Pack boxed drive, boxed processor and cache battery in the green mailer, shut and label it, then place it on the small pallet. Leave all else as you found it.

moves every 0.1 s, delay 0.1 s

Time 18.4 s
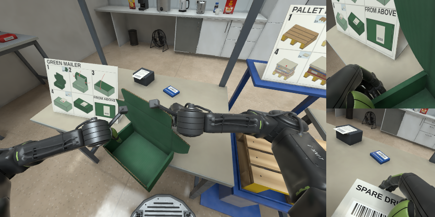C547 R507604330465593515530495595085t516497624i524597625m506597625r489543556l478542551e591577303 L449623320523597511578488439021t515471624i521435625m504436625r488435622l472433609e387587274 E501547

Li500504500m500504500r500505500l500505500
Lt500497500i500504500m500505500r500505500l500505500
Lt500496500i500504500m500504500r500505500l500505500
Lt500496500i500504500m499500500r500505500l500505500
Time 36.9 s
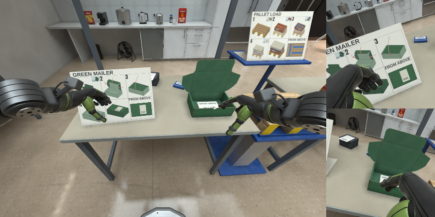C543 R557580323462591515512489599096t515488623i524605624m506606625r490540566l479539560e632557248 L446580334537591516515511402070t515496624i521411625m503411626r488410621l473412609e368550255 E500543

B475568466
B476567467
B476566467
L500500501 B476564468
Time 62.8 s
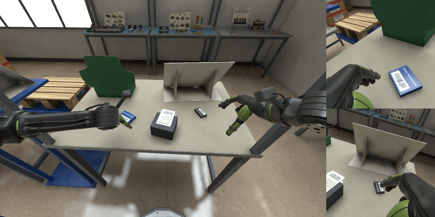C543 R557579323462591515512489599096t515488623i524605624m506606625r490540566l479539560e635557251 L450610346522591535585500447096t515512623i520394624m504402625r488398622l472399604e390559289 E500543

Li495500499m502553459r502561465l506556490
Lm502535456r502546448l507556461
Lr502519459l504529455
hold
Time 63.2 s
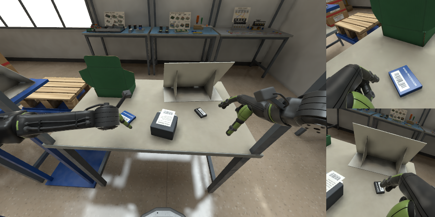C543 R557579323462591515512489599096t515488623i524605624m506606625r490540566l479539560e635557251 L450610346522591535585500447070t515513623i515399625m506456578r490460573l479463572e390559289 E500543

Lm500501496l500499489
Lm500500498r500500498
L497502505r500500498l500499497
L492511521l500500498
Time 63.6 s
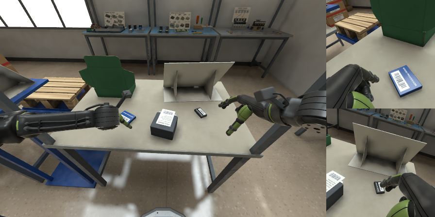C543 R557579323462591515512489599096t515488623i524605624m506606625r490540566l479539560e635557251 L450611347522591535585500447070t515512623i515399625m506456574r490460568l479461561e390559289 E500543

L488519533r500500498l500500499
L487521537r500499499e506506505
L487521537500499500500e508505507
L488521535e510508508
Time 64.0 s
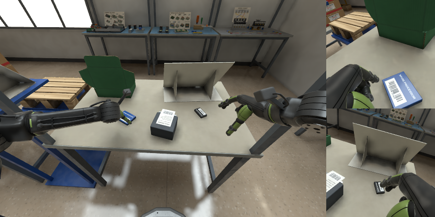C544 R557580323462591515512489599096t515488623i524605624m506606625r490540566l479539560e635557251 L444622365521591534585500447070t515512623i515399625m506456574r490460566l478461560e393563291 E500543

L491522530e511510508
L496522523e512511508
L501522516e512511508
L504522511e512512507
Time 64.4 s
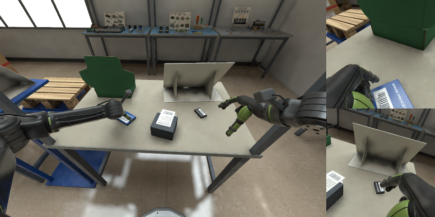C544 R557580323462591515512489599096t515488623i524605624m506606625r490540566l479539560e635557250 L442630374521591534585500447070t515512623i515399625m506456574r490460566l478461560e398567294 E500543

L504518506e510511505
L502508502e504503502
Le501500501
Li500496499
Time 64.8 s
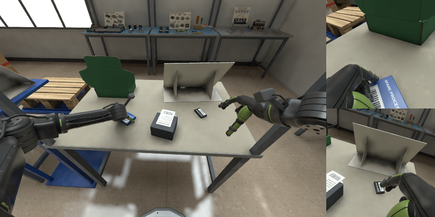C544 R557580323462591515512489599096t515488623i524605624m506606625r490540566l479539560e635556250 L443635376521591535585500447070t515512623i515397625m506456574r490460566l478461560e401569296 E500543

Li500495498
hold
L499499500i500498499
L499499501
Li500498499
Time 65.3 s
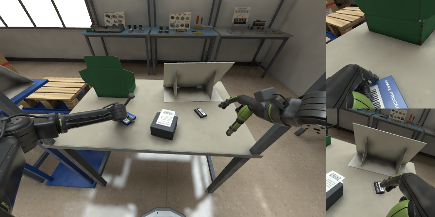C544 R557580323462591515512489599096t515488623i524605624m506606625r490540566l479539560e635556250 L443635376521591535585500447070t515512623i515397625m506456574r490460566l478461560e401569296 E500543

Li500497499
hold
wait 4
Lt501495501i500502501
Lt500490501i499505501
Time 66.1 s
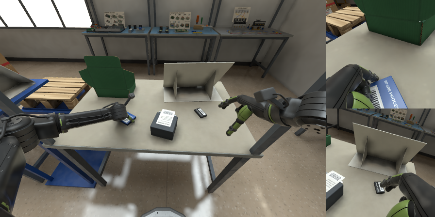C544 R557580323462591515512489599096t515488623i524605624m506606625r490540566l479539560e635556250 L443635376521591535585500447071t515512623i515396624m506456574r490460566l478461560e401570296 E500543

Lt500495501i500505501
Lt500495501
Lt500486503i500514503m500500498r500500498l501499498
Lt501474503i501523504m500500497r500500497
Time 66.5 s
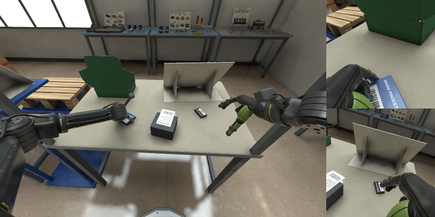C544 R557580323462591515512489599096t515488623i524605624m506606625r490540566l479539560e635556250 L443635376521591535585500447064t515507624i515399625m506456574r490460566l479461559e401570296 E500543

Lt501470502i501529503m500500497r500500497l501500497
Lm500500497r500500497l501500497
Lm500500497r500500497
Lm500500497r500500497l500500498
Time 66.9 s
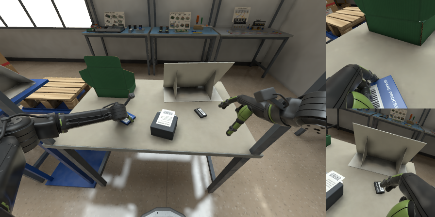C543 R557580323462591515512489599096t515488623i524605624m506606625r490540566l479539560e635556250 L443635376521591535585500447062t515506624i515400625m506456569r490460562l479460556e401569296 E500543

Lm500500497r500500497l500500498
hold
Lm500500497r500499497l500499498
hold
Lm500500497r500499498l500499498
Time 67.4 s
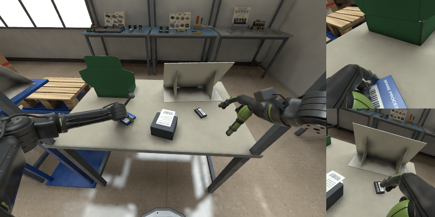C543 R557580323462591515512489599096t515488623i524605624m506606625r490540566l479539560e635557250 L443635376521591535585500447063t515506624i515400625m506456565r490459558l478460553e401569296 E500543

hold
hold
Lm500499499r500499499l500499499
hold
hold
Lr499499499
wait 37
R497511512499511501500t500512501i500488501m500491500 L499484499
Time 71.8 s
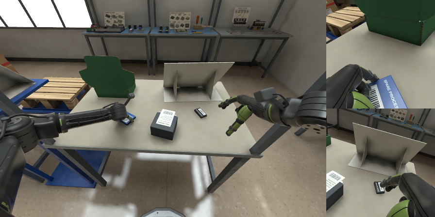C543 R557580323462591515512489599096t515488623i524605624m506606625r490540566l479539560e635557250 L443635376521591535585500447063t515506624i515400625m506455562r490457556l478458551e401569296 E500543

R495523525498523502500t500516501i500484501m500487500 L499467499
R493528530498527502500t500514500i500487500m500487500 L499459498501502500500
R493527530499527502500t500505500i500495500m500489500 L500458493500504500500e490480495
R493527529499527502500t500505500i500496500m500495500 L499458484501509501500e484478489
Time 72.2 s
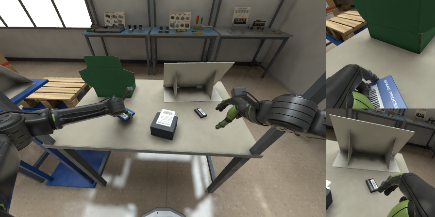C544 R555589334466591524543493590071t515504624i524589625m506592625r490540566l479539560e627566270 L443622375522591535584500446063t515506624i515400625m506455562r490457556l478458551e397563294 E500543

R494527529499527502500i500499500m500500501 L500459476502514501500e477481481
R494528529498527501500t500510500i500496500m500499500r500500499l500500499 L501462468502519501500e473484474
R493527530498528501500t500501500i500499500m500499500r500499500 L501463463502522502500e471485469
R493527530499528502500i500499500m500497500r500500501l500499500 L501465461502523502500e470486463
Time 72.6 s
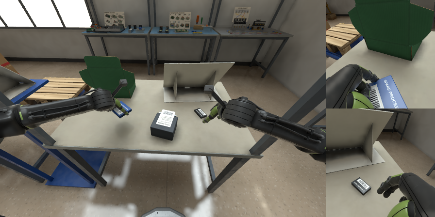C544 R553602348474591533575497566061t515511624i524586625m506588625r490540566l479539559e612577287 L444605364528591531569504428063t515506624i515400625m506455562r490457556l478458551e385555283 E500543

R494525528499525502500r500500501l500500501 L502466461502524502500
R497515517499515501500 L503465461502524502500
R500505504500506500500 L503465460502524501500
L503464460503524501500
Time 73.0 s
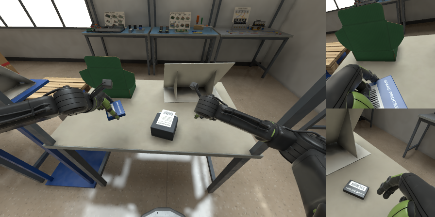C544 R551611358482591538591500541063t515508624i524586625m506586626r490540566l479539560e603582294 L446591346534591523540508409063t515506624i515400625m506455562r490457556l478458551e375551265 E500543

L503467463503523502500
L502479478501514501500
L501492493500505500500
R500500501
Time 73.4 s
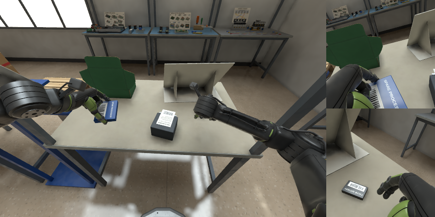C543 R551610358483591538591500541063t515508624i524586625m506586626r490540566l479539560e602582295 L446580334537591517515512402063t515506624i515400625m506455562r490457556l478458551e372550256 E500543

hold
L501498499
hold
hold
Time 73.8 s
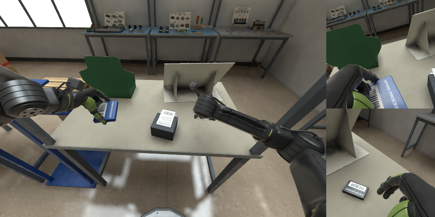C544 R551611358483591538591500541063t515508624i524586625m506586626r490540566l479539560e602582294 L446580334538591516515511402063t515506624i515400625m506455562r490457556l478458551e372550255 E500543

R502499499 L502498498
hold
hold
hold
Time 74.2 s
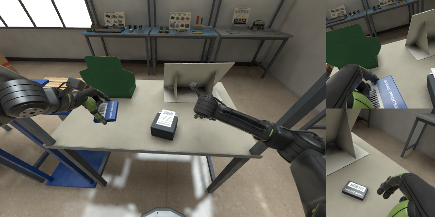C544 R551611358483591538591500541063t515508624i524586625m506586626r490540566l479539560e602582294 L447580334538591516515511402063t515506624i515400625m506455562r490457556l478458551e372550255 E500543

Rt500499500i500501500
Rt500495501i498505501m499491498
Rt500489501i495510501m499473484
Rt500485499i494515499m500461462
Rt500486498i494513498m501471456
Ri496508498m501488469
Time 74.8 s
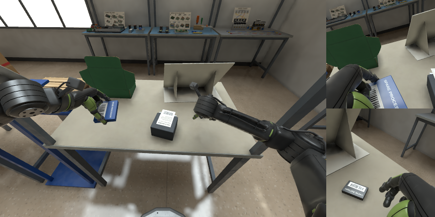C544 R551611358483591538591500541067t515492624i517602625m506546588r490540566l479539560e603582294 L447580334538591516515511402063t515506624i515400625m506455562r490457556l478458551e372550255 E500543

hold
Rm500499496
hold
R504504506t500511501i500490501m500500499
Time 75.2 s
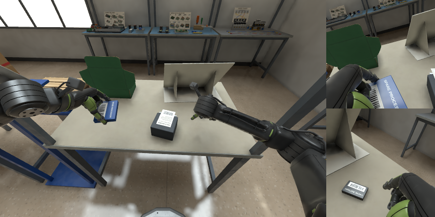C544 R551611358483591538591500541071t515488623i515605624m506543575r490540566l479539560e603582294 L447580334538591516515511402063t515506624i515400625m506455562r490457556l478458551e372550255 E500543

R512515521i500489501
R518523533t500514501i500486501e499502501
R520526536t500506500i500496500l500500499e497503502
R519525536t500507501i500492501m500500499r500500499e494504503
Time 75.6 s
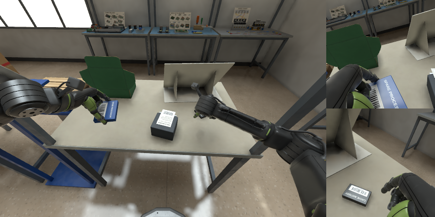C544 R556617369483591538591500541051t515502625i515591625m506544574r490540566l479539560e602582294 L447580334538591516515511402063t515506624i515400625m506455562r490457556l478458551e372550256 E500543

R518525535t500503500i500497500m501500500e490504505
R514525530t500506500i500494500
R508525523501500499500t501515499i501486499m500500497r500500498l501500498
R502524517t500499500i500499500m499500500r500500501l501500500
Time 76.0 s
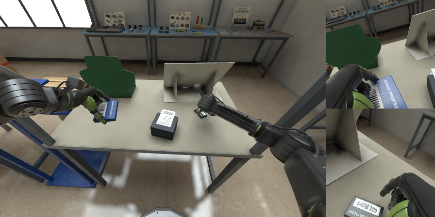C544 R563629383483591538591501541041t515509625i515585626m507544574r490540566l478539559e597585296 L447580334538591516515511402063t515506624i515400625m506455562r490457556l478458551e372550255 E500543

R498523512t500496500i500504500r500500501l500500501
R498522507500500500500t499493500m500500502
R501500500t499499500i500501500
hold
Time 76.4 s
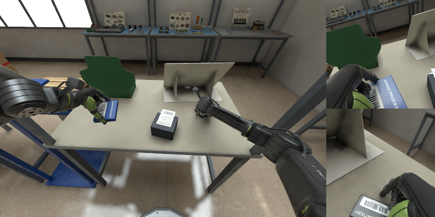C543 R563634387483591538591500541042t515507625i515585626m506544574r490540566l478539560e595586297 L447580334538591516515511402063t515506624i515400625m506455562r490457556l478458551e372550256 E500543

Rt500502500
hold
Rt500503500
Rt500504500i499497500
R498501501i499496500
R494503503i500496500
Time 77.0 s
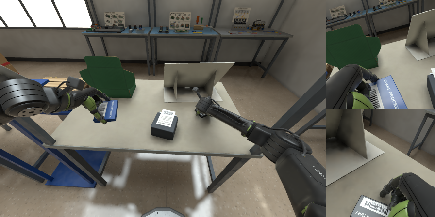C543 R562634388483591538591500541041t514508624i515583626m506544574r490540566l478539560e594586298 L447580334538591516515511402063t515506624i515400625m506455562r490457556l478458551e372550256 E500543

R494504503500501499500t501504500i500495500
Rt503504500i500495500
Rt504504501i500495500
Rt504505501i500494500
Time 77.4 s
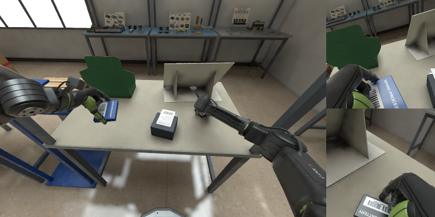C543 R561634389483591538591500541034t510511624i515577626m506544574r490540566l478539560e592587299 L447580334538591516515512402063t515506624i515400625m506455562r490457556l478458551e372550256 E500543

Rt505505501i500494500
Ri500494499
Rt505505500i500493499
Ri500499500
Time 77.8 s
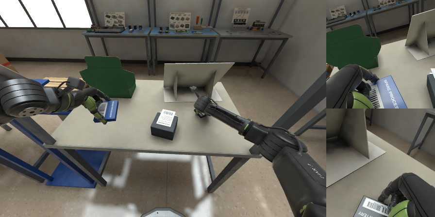C543 R561634389483591538591501541030t510512624i515571625m506544574r490540566l478539560e592587299 L447580334538591516515511402063t515506624i515400625m506455562r490457556l478458551e372550256 E500543

Rt505507500i501494499m500500499
Rt505517498i502485496m500500497r500500497l501500498
Rt506527495i503476492
Rt506528495m500500497r500500497l501500497
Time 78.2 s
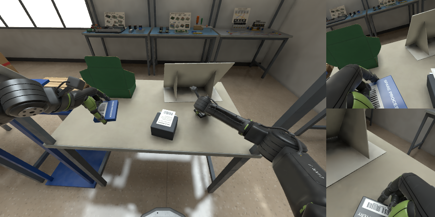C543 R561634389482591538591501541028t510513624i515568625m506544572r490540564l479539559e592587299 L447580334538591516515511402063t515506624i515400625m506455562r490457556l478458551e372550256 E500543

Rt507529495i504477493m500500497r500500497
R501504501501501499500m500500497r500500497l501500497
R500495498m500500497r500500497
R497481493i503477492m500500497r500500497l500500498
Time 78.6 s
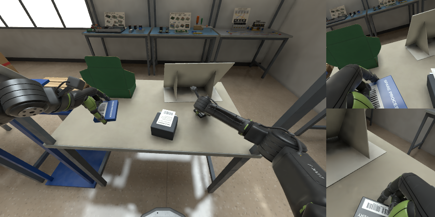C543 R560634388483591538591501541027t510514624i516568625m506544569r490540561l479539555e593587299 L447580334538591516515511402063t515506624i515400625m506455562r490457556l478458551e372550256 E500543

R493467486t504524495i502479493m500500497r500501497l500500498
R489462477t503516498i501487497m500500497l500500498
R486464469t502519497i501484495m500500497r500501498l500501498e511490498
R484468464t502521496i502481494m500501498e510491498
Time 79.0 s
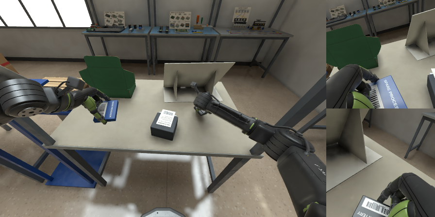C544 R557621380484591539592499540027t513514624i516569626m506544565r491541558l479539553e597583297 L447580334538591516515511402063t515506624i515400625m506455562r490457556l478458551e372550255 E500543

R485470462500497500500t503524496i503478493r499501499l500501499e511492496
R487469461500493500500t503527495i504476492m500501499l500501499e514490494
R493468463500487499500t503528494i504475491r499502499
R499469466501480499500l500501499
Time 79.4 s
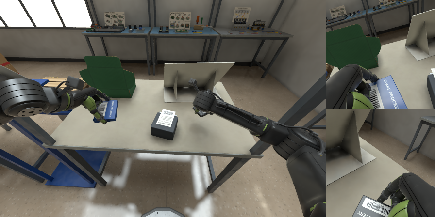C544 R551608364481591538588498547027t512515624i516569625m506545563r490542556l478541551e604579295 L447580334538591516515511402063t515506624i515400625m506455562r490457556l478458551e372550255 E500543

R504471469501476498500t503527494
R507473473501475498500
R508475477501475498500
R508476478501475498500
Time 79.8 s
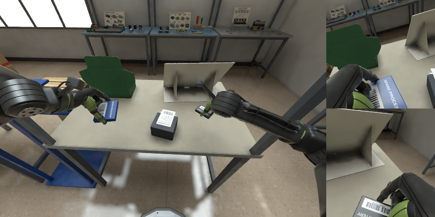C543 R552596351472591532566494574027t511515624i517568625m506545562r490543556l478542551e618572283 L447580334538591516515511402063t515506624i515400625m506455562r490457556l478458551e372550256 E500543

R507475478501475498500
R507475478501475498500
R508476478501475498500
R508476479501475499500
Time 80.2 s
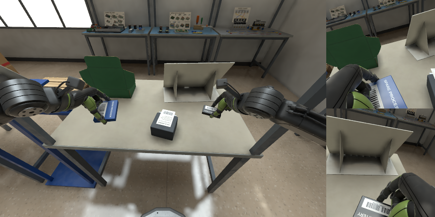C543 R555586342466591522534490594027t511515624i517568625m506545562r490543556l478542551e629564268 L447580334538591516515511402063t515506624i515400625m506455562r490457556l478458551e371550256 E500543

R506481484501481499500
R502491493501492500500t506527494
R500498498
hold
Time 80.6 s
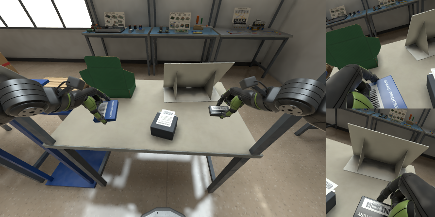C543 R557581336463592515513488599027t512515624i517568625m506545562r490543556l478542551e632561261 L447580334538591516515511402063t515506624i515400625m506455562r490457556l478458551e371550256 E500543

hold
hold
R500499499
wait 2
R500500499
B497499503
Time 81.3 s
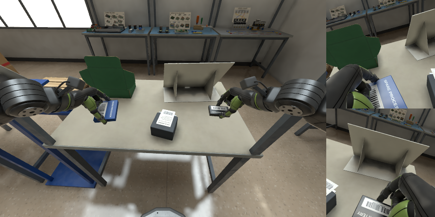C543 R557581336463591515513489599027t513515624i517569625m506545562r490543556l478542550e632561261 L447580334538591516515511402063t515506624i515400625m506455562r490457556l478458551e372550256 E500543

R500499499 B493497507
B489494512
B484491516
B480489521
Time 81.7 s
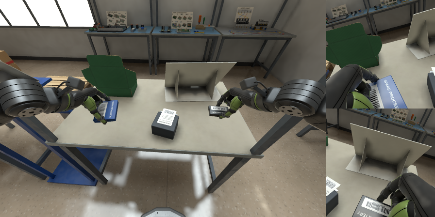C544 R557581336463592515513489599027t513515624i517569625m506545562r490543556l478542551e633561260 L447580334538591516515511402063t515506624i515400625m506455562r490457556l478458551e372550253 E500543

B476487525
B472485530
B468483534
B464481538
